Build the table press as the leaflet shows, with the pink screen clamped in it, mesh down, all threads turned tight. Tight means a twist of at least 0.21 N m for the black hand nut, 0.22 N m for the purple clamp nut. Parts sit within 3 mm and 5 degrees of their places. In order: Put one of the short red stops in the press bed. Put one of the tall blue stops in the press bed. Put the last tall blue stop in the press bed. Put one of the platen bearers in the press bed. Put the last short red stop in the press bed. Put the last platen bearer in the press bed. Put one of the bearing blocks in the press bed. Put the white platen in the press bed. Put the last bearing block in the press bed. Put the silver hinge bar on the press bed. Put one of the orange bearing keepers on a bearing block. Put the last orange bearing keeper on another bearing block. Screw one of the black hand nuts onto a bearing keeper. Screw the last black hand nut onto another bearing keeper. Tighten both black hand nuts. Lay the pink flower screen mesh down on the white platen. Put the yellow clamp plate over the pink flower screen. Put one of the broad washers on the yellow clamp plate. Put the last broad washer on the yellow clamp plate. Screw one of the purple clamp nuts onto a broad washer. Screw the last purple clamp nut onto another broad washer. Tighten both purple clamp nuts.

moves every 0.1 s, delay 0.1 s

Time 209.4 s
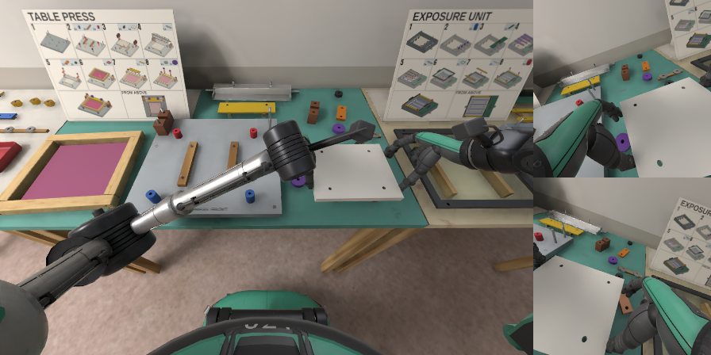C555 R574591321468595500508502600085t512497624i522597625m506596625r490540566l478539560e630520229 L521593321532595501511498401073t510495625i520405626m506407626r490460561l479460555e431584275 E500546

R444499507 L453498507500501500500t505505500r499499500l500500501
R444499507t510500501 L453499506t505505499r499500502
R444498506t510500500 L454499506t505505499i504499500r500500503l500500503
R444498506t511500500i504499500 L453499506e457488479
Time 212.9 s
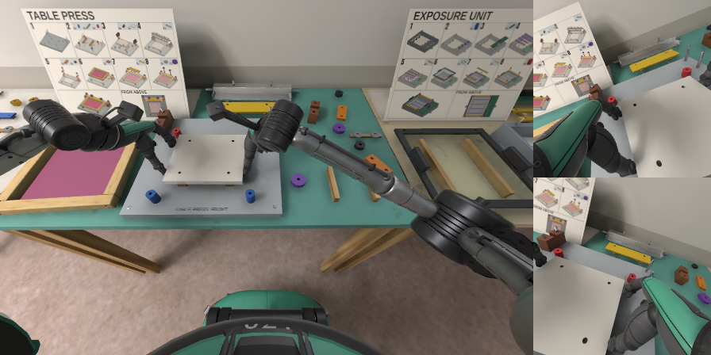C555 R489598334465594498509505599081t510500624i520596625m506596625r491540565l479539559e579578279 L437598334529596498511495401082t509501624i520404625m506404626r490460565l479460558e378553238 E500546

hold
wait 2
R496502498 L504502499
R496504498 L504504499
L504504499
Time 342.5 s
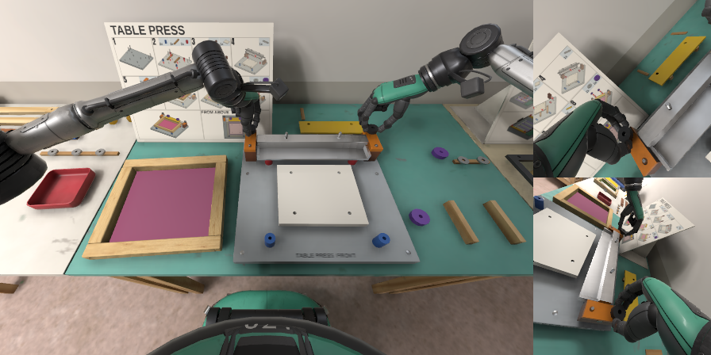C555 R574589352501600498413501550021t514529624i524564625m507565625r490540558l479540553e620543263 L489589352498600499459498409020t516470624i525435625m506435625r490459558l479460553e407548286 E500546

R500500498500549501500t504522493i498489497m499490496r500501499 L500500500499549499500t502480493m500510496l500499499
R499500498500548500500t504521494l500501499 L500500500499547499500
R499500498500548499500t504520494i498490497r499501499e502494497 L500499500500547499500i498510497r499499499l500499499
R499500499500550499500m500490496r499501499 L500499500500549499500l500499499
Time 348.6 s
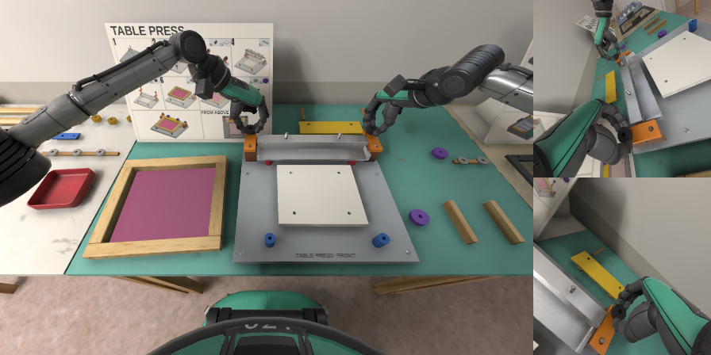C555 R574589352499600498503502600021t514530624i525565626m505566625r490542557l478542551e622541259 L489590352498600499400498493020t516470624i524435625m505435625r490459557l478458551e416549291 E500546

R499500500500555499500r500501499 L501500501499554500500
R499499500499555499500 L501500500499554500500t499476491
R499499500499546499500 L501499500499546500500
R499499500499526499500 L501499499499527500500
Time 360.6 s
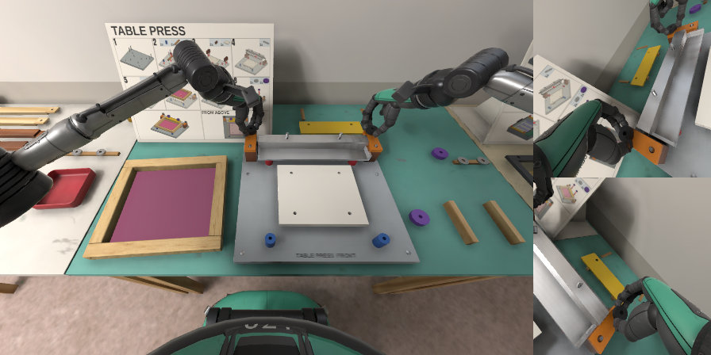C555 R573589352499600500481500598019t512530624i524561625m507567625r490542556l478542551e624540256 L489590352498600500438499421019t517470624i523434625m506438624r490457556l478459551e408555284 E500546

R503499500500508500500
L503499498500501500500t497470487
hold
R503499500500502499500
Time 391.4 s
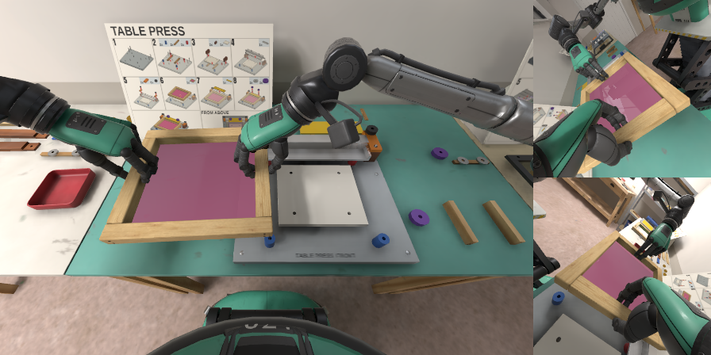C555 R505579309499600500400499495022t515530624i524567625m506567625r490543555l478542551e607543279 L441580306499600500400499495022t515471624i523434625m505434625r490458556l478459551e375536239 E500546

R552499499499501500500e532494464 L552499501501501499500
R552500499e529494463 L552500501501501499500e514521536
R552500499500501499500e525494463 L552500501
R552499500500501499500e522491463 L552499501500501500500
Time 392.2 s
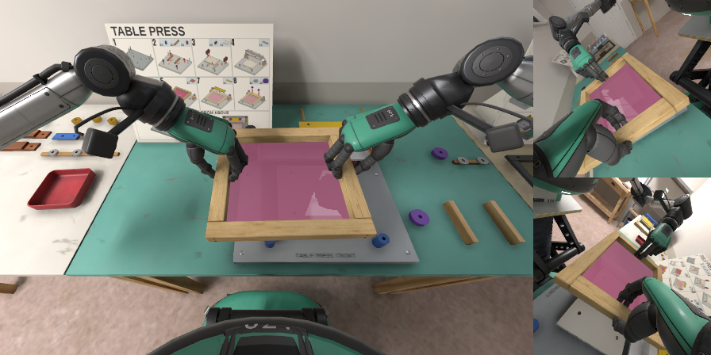C555 R549579309499600500400499498022t515530624i524567625m506567625r490543555l478542551e627536248 L484580308499600499400499499022t515471624i523434625m505434625r490458556l478459551e392553271 E500546

R544506499500501499500 L544506501
R528513500 L528513501
R513517500 L513518500
R503512500 L503514500
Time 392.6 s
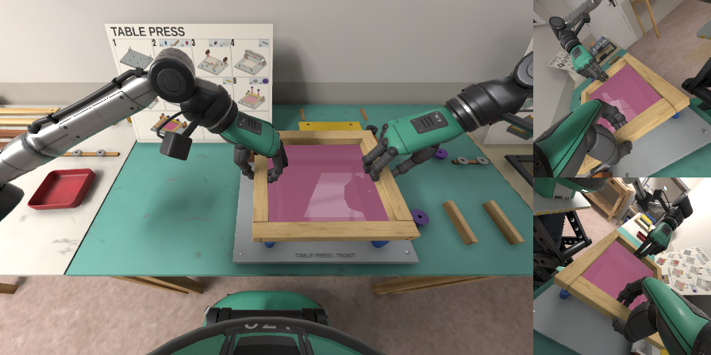C555 R564584309499600500400499499022t515530624i524567625m506567625r490543555l478542551e629535240 L499584308499600499400499499022t515471624i523434625m505434625r490458556l478459551e401557278 E500546

R500504500
hold
hold
hold
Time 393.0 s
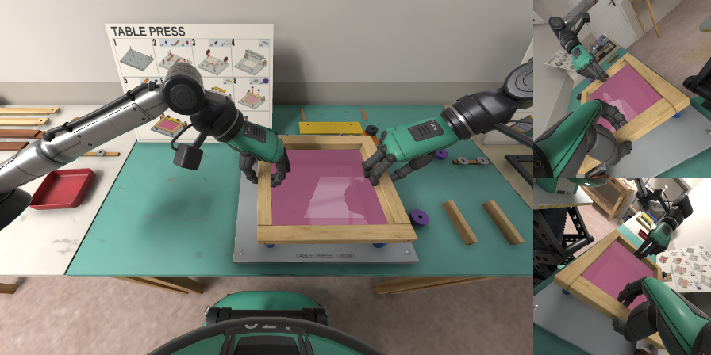C555 R564586309500600500400500499022t515530624i524567625m506567625r490543555l478542551e629535240 L500586308500600500400500499022t515471624i523434625m505434625r490458556l478459551e401558278 E500546

hold
Ri497483495
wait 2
R500502499 L500502500
R500505499500501500500 L500505500501501500500
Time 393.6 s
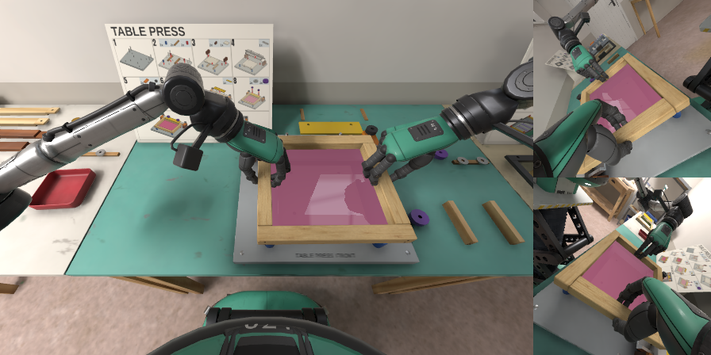C555 R564586309500600500400500499022t514530624i523567625m506567625r490543555l478542551e629535240 L500586308500600500400500499022t515471624i523434625m505434625r490458556l478459551e401558278 E500546

R500507499 L500507501
R500506500 L500506501500501500500
R500505500 L500506500
R500505500 L500505499
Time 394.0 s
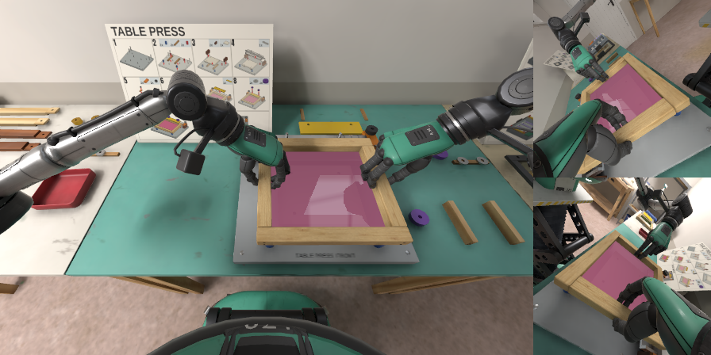C555 R564589309500600500400500500022t514530624i523567625m506567625r490543555l478542551e629535240 L500589309500600500400500501022t515471624i523434625m505434625r490458556l478459551e401559277 E500546

R500505499 L499505499
R500504499 L499504500t502470488r500499499l500499500
L500502500
R500500500
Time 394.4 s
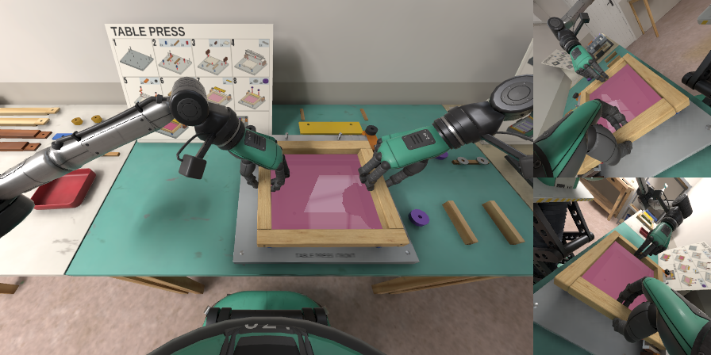C555 R564591309500600500400500500022t514530624i523567625m506567625r490543555l478542551e629535240 L500592309500600500400500501022t515471624i523434625m505434625r490457556l478458551e401560277 E500546

hold
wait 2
R500495500 L500495499
R500492500 L500492499
R500490500 L500490500
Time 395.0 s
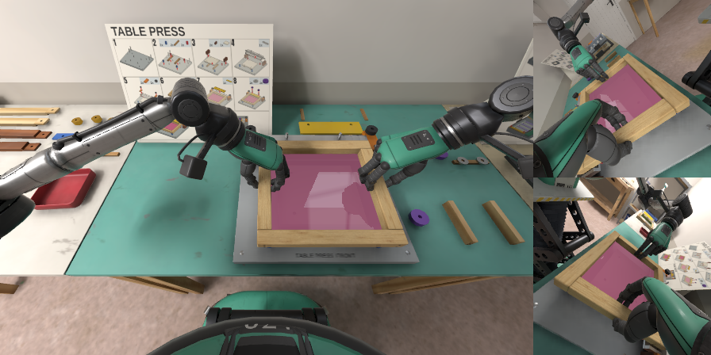C555 R564590309500600500400500500022t514530624i523567625m506567625r490543555l478542551e629535240 L500591309500600500400500501022t515471624i523434625m505434625r490457556l478458551e401559277 E500546

R500491499 L500491500
R500493499 L499494500
hold
R500499500
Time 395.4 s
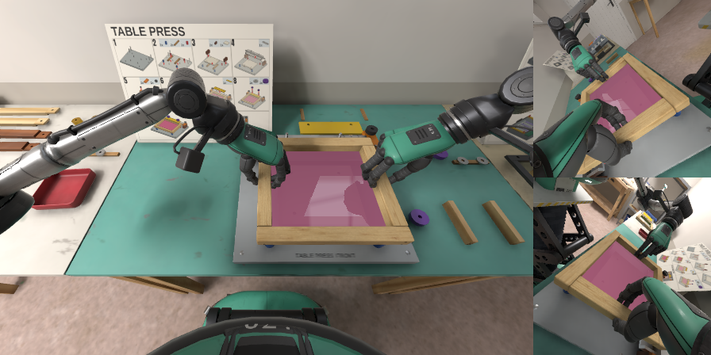C555 R564587309500600500400500500022t514530624i523567625m506567625r490543555l478542551e629535240 L500588309500600500400500501022t515471624i523434625m505434625r490457556l478458551e401558278 E500546

L500499499
hold
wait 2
R500502500499501500500 L500502500
R500504500 L500504501499500500500
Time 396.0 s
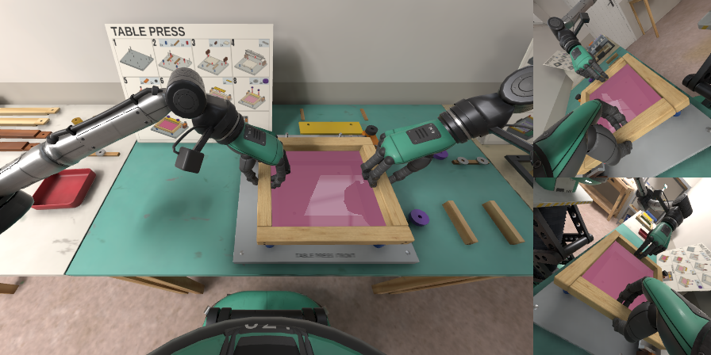C555 R564588309500600499400500500022t514530624i523567625m506567625r490543555l478542551e629535240 L500588309500600500400500501022t515471624i523434625m505434625r490457556l478458551e402559278 E500546

R500505500 L500506500e499499500
R500505500 L500505500
R500505499 L500504500
R500504499 L500503500
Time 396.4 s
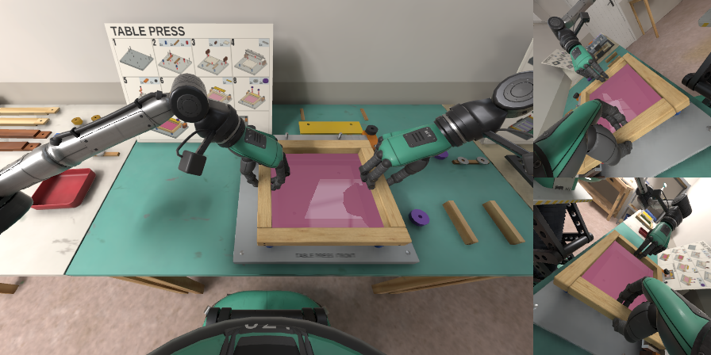C555 R564590309500600499400500501022t514530624i523567625m506567625r490543555l478542551e629535240 L500591309500600499400500500022t515471624i523434625m505434625r490457556l478458551e401559277 E500546

L500502499
R500500500
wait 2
Lt501470488i498518494m501516493
hold
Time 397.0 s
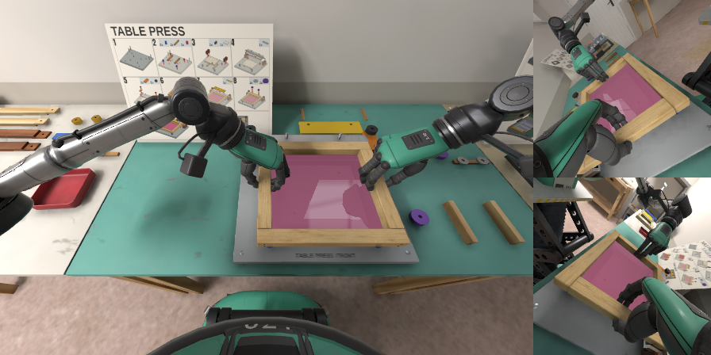C555 R564591309500600499400500501022t514530624i523567625m506567625r490543555l478542551e629536240 L500592309500600499400500500022t515471624i523434625m505434625r490457556l478458551e401559277 E500546

hold
Lm499515494
hold
hold
R500502500500500499500 L500503499
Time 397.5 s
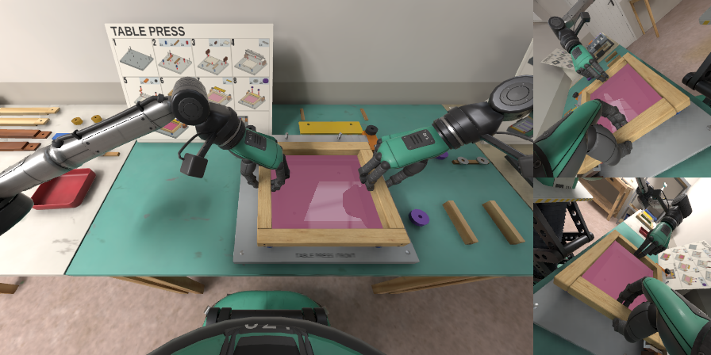C555 R564591309500600499400500501022t514530624i523567625m506567625r490543555l478542551e629536240 L500592309500600499400500500022t515471624i524434625m508434625r490457556l478458551e401559277 E500546

R500505500 L499505500
R500505502 L499505502500501499500
R500503503 L500503503
R500502504 L500502503500501500500
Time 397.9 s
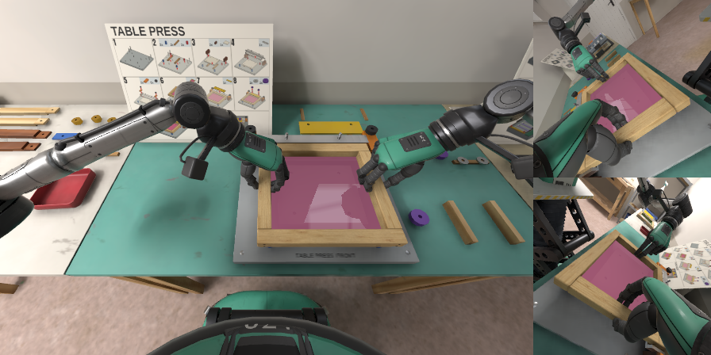C555 R564593309500600499400500501022t514530624i523567625m506567625r490543555l478542551e629536241 L500594310501600499400501500022t515471624i524434625m508434625r490457556l478458551e401560277 E500546

R500501503 L500502503
R500500502
hold
hold
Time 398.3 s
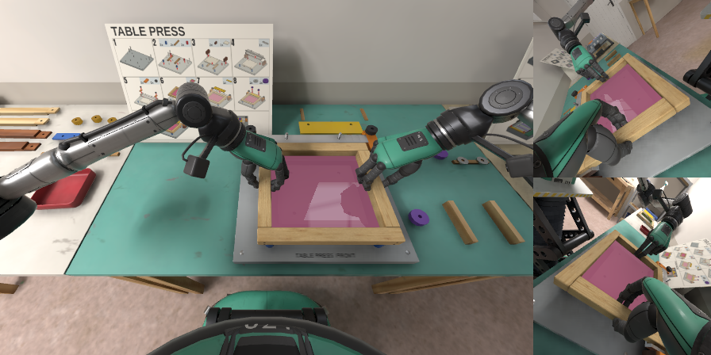C555 R564593310500600499400500501022t514529624i523567625m506567625r490543555l478542551e629537242 L500594310500600499400500501022t515471624i524434625m508434625r490457556l478458551e402560277 E500546

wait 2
R500500500t502516496i499491498m500492497 Lt500484495i499509497m499508497
Rt499500500i500499500m500499500 Lt501500500i500501500m500501500
Rt500499500i500501500m500501500 Lt500501500i500499500m500499500
Rt500499500i500502500m500502500 Lt500501500i500499500m500499500
Rt500499500i500502500m500502500 Lt499501500i500498500m500498500
Rt500498500i500503500m500502500 Lt500502500i500498500m500498500
Rt500490500i500508500m500508500r500498504l500498503 Lt500504500i500496500m500496500
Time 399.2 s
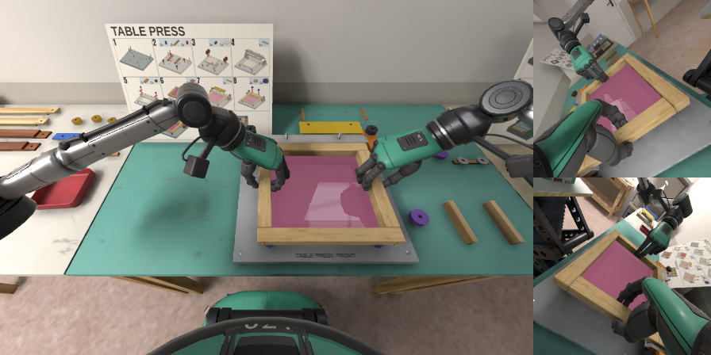C555 R564594310501600499400501501028t514527624i523570625m506570625r490543555l478542551e629537242 L500594310500600499400500501028t515474624i524431626m508431626r490457556l478458551e402560277 E500546

Rt501485500i500513500m500513500l500499503 L500500500i500498500m500498500r500500501
Rt501482500i500517500m500517500r500498507l500499503 Lt500502500m499499500r500501502l500501501
Rt500485500i500514500m500514500r500500504l501498504 L500500500i500501500r500502506l501502505
Rt500491500i500507500m500508500r500500504 Lr500501504l501502506
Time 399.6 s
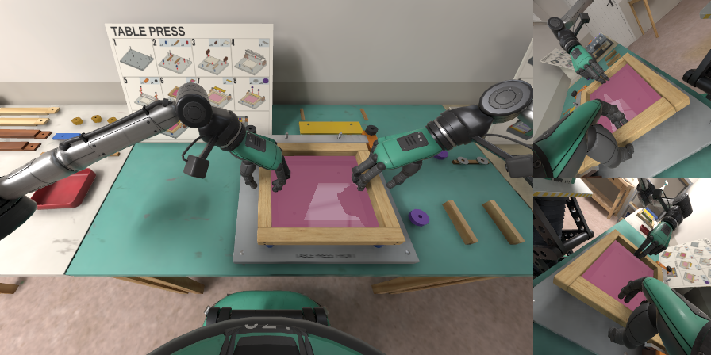C555 R564594310501600499400501501063t515509624i523587626m506587625r490541562l478540555e629537242 L500595310500600499400500501033t515477624i524429626m507429626r490458558l478459552e402560277 E500546

Rl501499503 Lr500501506l500501504
Rr500500502l501499502 Lr500501505l500500502
Rr500500502l500500502 Ll500500502
Rl500500502
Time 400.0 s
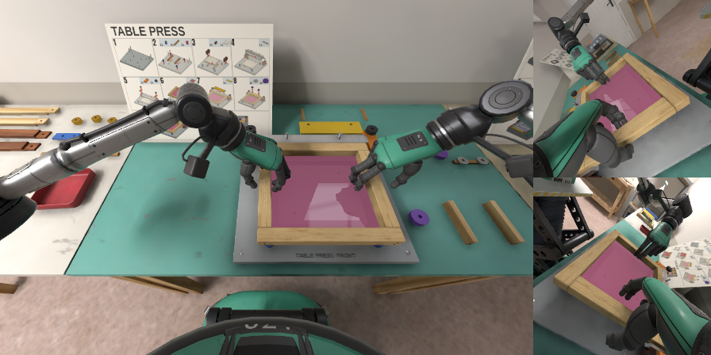C555 R564594310501600499400501501070t515504624i523589626m506590625r490541565l479539558e629537242 L500595310500600499400500501033t515477624i524430626m507429626r490460565l478460557e402560277 E500546

Rr500499501 Lm499500500r500500501
Rr500499501 Ll500500501
hold
R500491500 L499491500
R500477501500501500500 L496477501l501501501
R498467509500506500500 L484470505500498500500
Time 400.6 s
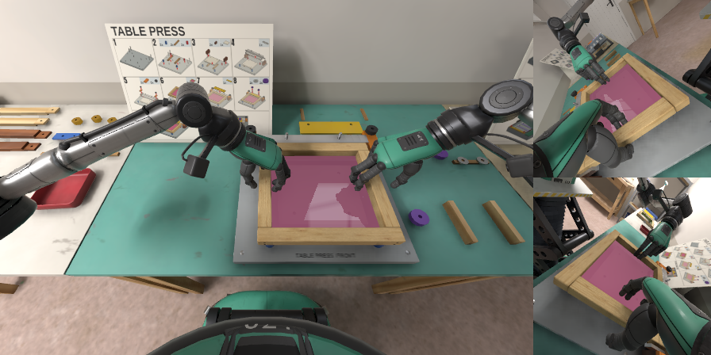C555 R564591310500600499400500501070t515504624i523589626m506590625r490540566l478539559e629536242 L499592310500600499400500501033t515477624i524430626m506429626r490460566l478460559e401559277 E500546

R496465521500515500500 L465474510500496500500
R494473532500523500500 L450481515500495501500
R493486539500527500500e496501516 L442487517500495501500
R492496542501529499500e495503518 L440491518500494501500
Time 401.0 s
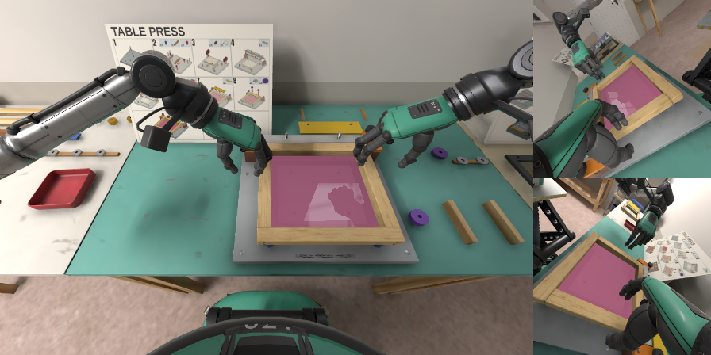C555 R563579320500600499403500525070t515504624i523589626m506590625r490540566l478539559e628536247 L484582315500600500400500496033t515477624i524430626m506429626r490460566l479461559e391553270 E500546

R493499543501530499500e493504521 L440492519500494500500
R493500542501530500500e492504522 L440491519500494501500
R493500542501530500500e490503524 L440491518500494501500
R493500542501530499500 L440491518500494501500
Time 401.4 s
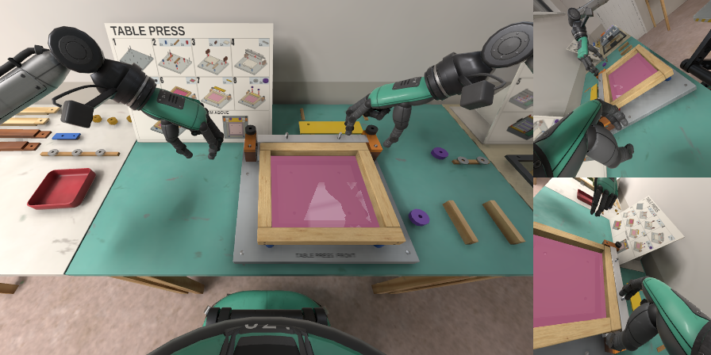C555 R560578338500600498422501563070t515504624i523589626m506590625r490540566l478539559e624537256 L458578322500600500401500487033t515477624i524430626m506429626r490460566l479461559e382546258 E500546

R492500542501530499500 L440491518500494501500
R492501542501530499500 L442491518500494501500
R493501543502530499500 L445492517500495501500
R493503543502530499500 L454493514500496501500
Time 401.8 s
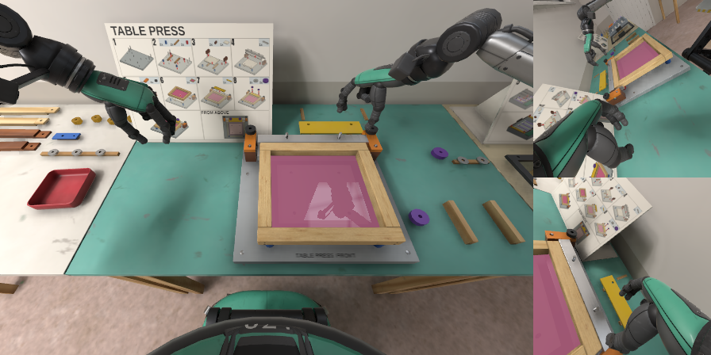C555 R557578356500600498456502590070t515504624i523589626m506590625r490540566l478539559e617539269 L434574330500600500402500478033t515477624i524430626m506429626r490460566l479461559e379543252 E500546

R493509542501530499500 L465495510500497501500e498494498
R494519536501526499500e475504527 L479496506500498500500
R496531524501518499500 L491498503
R498536513501509500500
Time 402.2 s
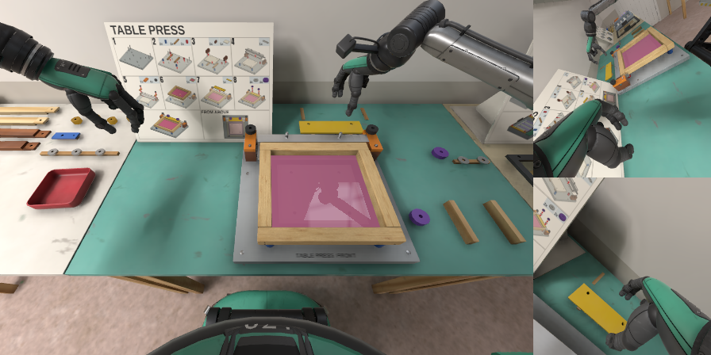C555 R554583371500600499494501600070t515504624i523589626m506590625r490540566l478539559e607541280 L421572333500600500403500475033t515477624i524430626m506429626r490460566l479461559e378541251 E500546

R500535504501504500500 L501499500500500501500
R501525500
R500512499
hold
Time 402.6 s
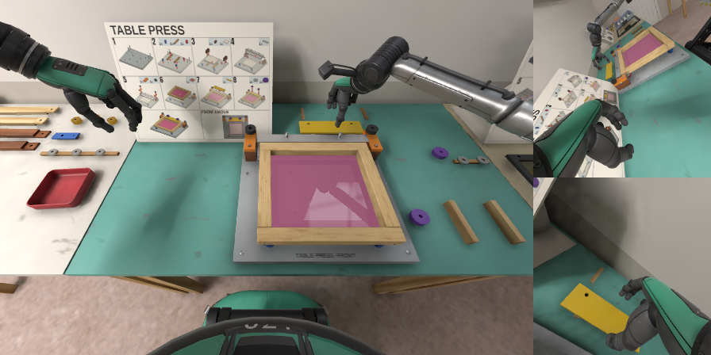C555 R554595373500600500500500600070t515504624i523589626m506590625r490540566l478539559e605545281 L421572334499600500403499475033t515477624i524430626m506429626r490460566l479461559e378541252 E500546

hold
hold
hold
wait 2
R500510499t500499500i500501500m500501500
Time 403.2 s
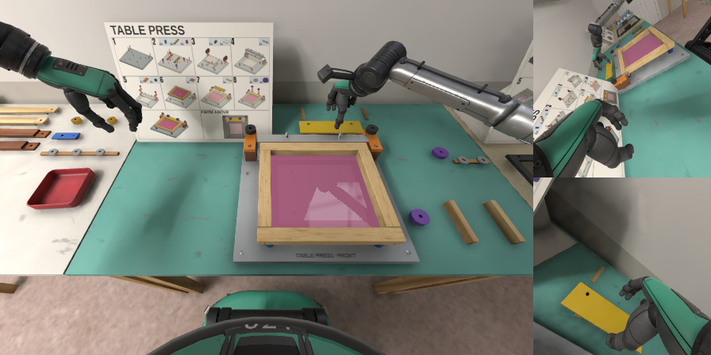C555 R554596373500600500499500600070t515504624i523589626m506590625r490540566l478539559e605545281 L421572334499600500403499474033t515477624i524430626m506429626r490460566l479461559e378541252 E500546

R500520499
R500524499
R500521499
R501513499
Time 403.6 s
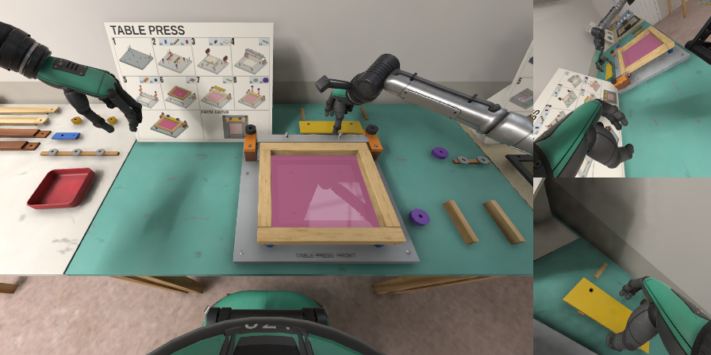C555 R554603373500600499499501600071t515504624i523590626m506590625r490540566l478539559e604549280 L421572334499600500403499474033t515477624i524430626m506429626r490460566l479461559e378541252 E500546

hold
hold
hold
Rt500503500i500499500m500497500
Rt500508500i500493500m500492500
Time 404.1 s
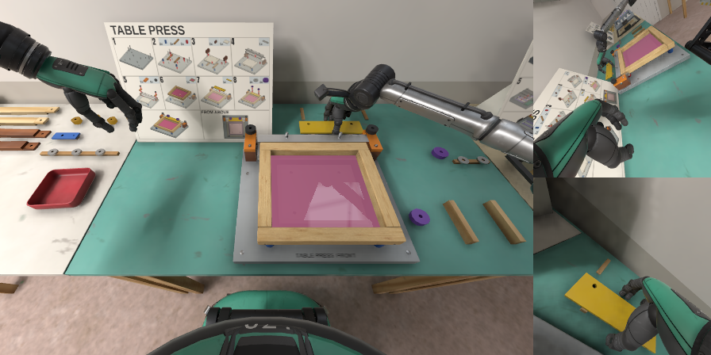C555 R554606373500600500499500600071t515504624i523590626m506590625r490540566l478539559e604549280 L421572334499600500403499474033t515477624i524430626m506429626r490460566l479461559e378541252 E500546

Rt500511500i500489500m500488500
Rt500504500m500495500
Rt500504500i500496500
Rt500504500m500497500
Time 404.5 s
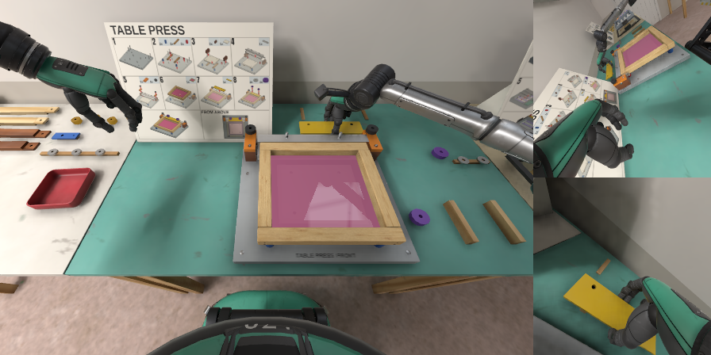C555 R554606373500600500499500600055t515512625i523581626m506582626r490540566l478539559e604549280 L421572334499600500403499474033t515477624i524430626m506429626r490460566l479461559e378541252 E500546

Rt501519498i500493499m500490498r500500498l501500498
Rt502531494i499486498m500484496r500500497
Rt502531493i499485498l501501497
Rt502528494m499485497r500500497
Rt502522495i499488498m499487497r500500497l501500498
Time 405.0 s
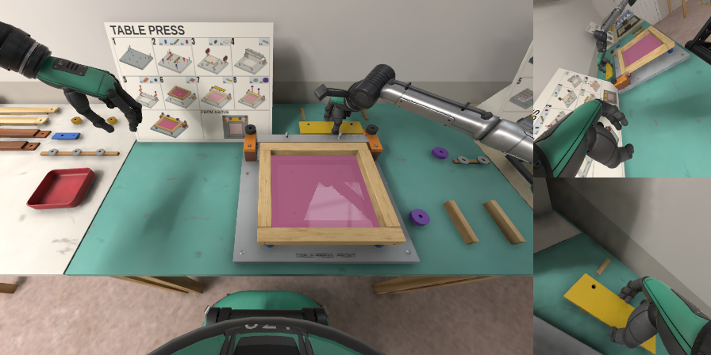C555 R554606373500600500499500600050t515515625i524580626m506580625r490540563l479540556e604549280 L421572334499600500403499474033t515477624i524430626m506429626r490460566l479461559e378541252 E500546

Rt501518497i499490499m500489498l500500498
Rt501514498i500492499m500491498r500500497l500500498
Rt501511499i500494500m500493499l500500498
Rt500509499i500495500m500495499r500501497l500501498
Rt500508499i499496499l500501498
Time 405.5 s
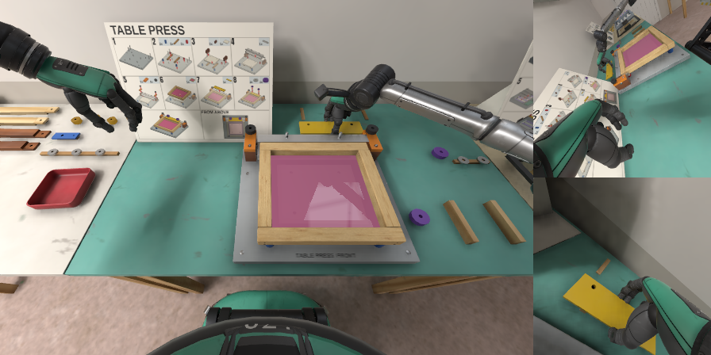C555 R554606373500600500499500600052t515513624i524580626m506580625r490540559l479540553e604549280 L421572334499600500403499474033t515477624i524430626m506429626r490460566l479461559e378541252 E500546

Ri499496499
Rr500501499l500501499
R499496500t501512499i500495500m500494499
R496482500t501514499i500494500m500493499r500501499l500501499e500491502
R491466498t501515499r500501499e500485504
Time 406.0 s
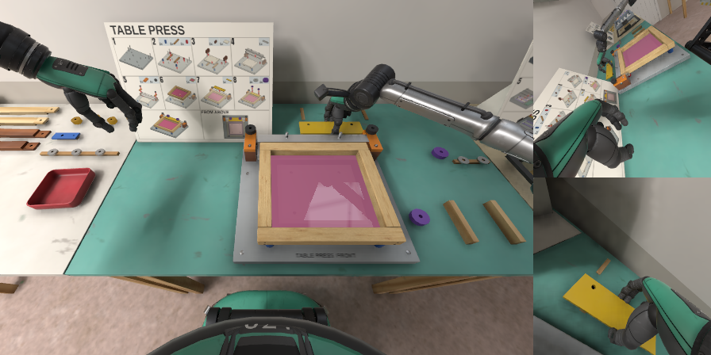C555 R554605373500600499499501600052t515513624i524580625m507580625r490542557l478541552e604548280 L421572334499600500403499474033t515477624i524430626m506429626r490460566l479461559e378541252 E500546

R478456491
R466456480t501512498r499501499
R465461464
R471470449t500511499m499493499
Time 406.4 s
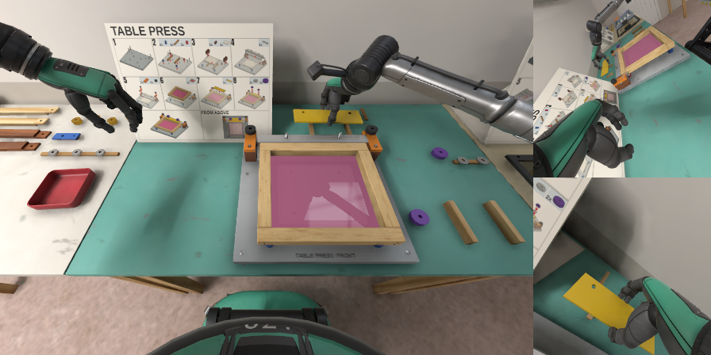C555 R543588368500600500499500600051t515514624i524580626m507580626r490543556l478542551e604543282 L421573334499600500403499474033t515477624i524430626m506429626r490460566l479461559e378541252 E500546

R477477443t500510499i499495499e512491491
R481482446m500494498
R487496461m500495499
R493509477
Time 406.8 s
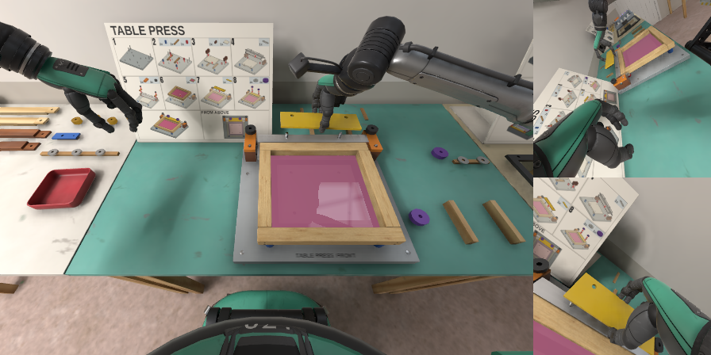C555 R534579346500600501499499600052t515513624i523580625m506579625r489543556l478542551e609540278 L421572334499600500403499475033t515477624i524430626m506429626r490460566l479461559e378541252 E500546

R497511490t500513499i500495500m500494499
L500500500
Ri500494500
hold
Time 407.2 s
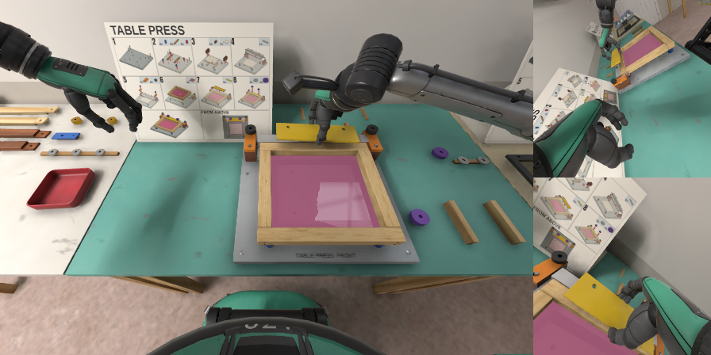C555 R533582342500600500499500600051t515513624i524580625m507580626r489543556l478542551e609542277 L421572334499600500403499474033t515477624i524430626m506429626r490460566l479461559e378541251 E500546

Rt500512499
hold
Rt501511499i500495500
hold
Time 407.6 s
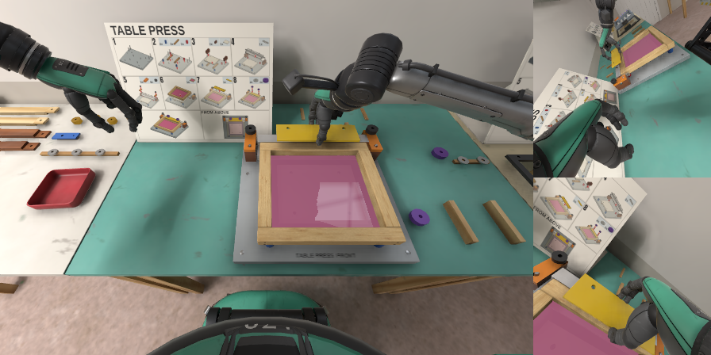C555 R533582342500600500499500600052t515513625i524580626m507579626r489543556l478542551e609542278 L421572334499600500403499474033t515477624i524430626m506429626r490460566l479461559e378541252 E500546

hold
R498503501501500499500t500510499m500495499
R497507502501500498500
R498508501i499496499
